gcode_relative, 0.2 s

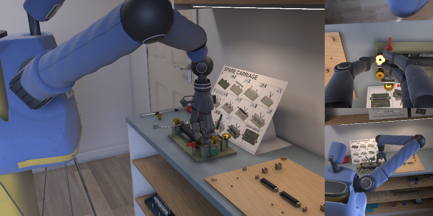R 636 -267 95, 0 1 -100, -15 99 1, 14, tips 0 -18 176, 15 19 178, -15 17 177. Base. Camera 323 -1454 597, 13 94 -30, 99 -15 -5

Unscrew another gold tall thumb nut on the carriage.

G91 G1 X0.5 Y0.4 Z0.1 A-0.1 B-0.4 C20.2 S0.6
